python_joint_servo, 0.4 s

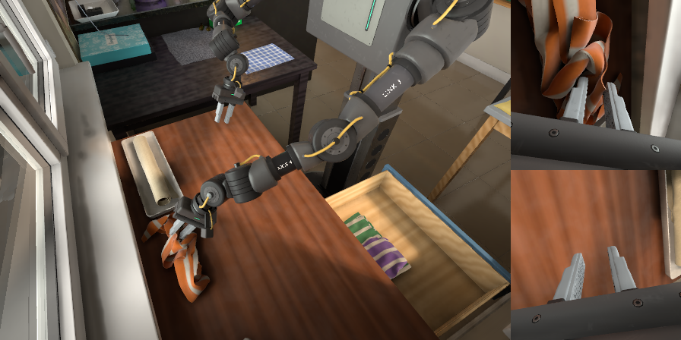R joints 46 43 -73 119 -62 -55 50, 466 -203 911, 47 16 -87, 88 -3 47, 31. L joints 52 4 -51 31 -20 -26 126, 780 135 858, 64 -17 -75, 64 -42 64, 22. Torso joints 871. Camera 783 602 1606, -32 -57 -76, -86 51 -1
right.servo_j([0.806, 0.748, -1.277, 2.078, -1.081, -0.955, 0.869])
right.gripper.move(0.031)
left.servo_j([0.915, 0.074, -0.883, 0.535, -0.350, -0.454, 2.190])
left.gripper.move(0.022)
torso.move(0.871)

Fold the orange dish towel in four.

left.servo_j([0.917, 0.072, -0.883, 0.528, -0.349, -0.450, 2.189])
left.gripper.move(0.012)
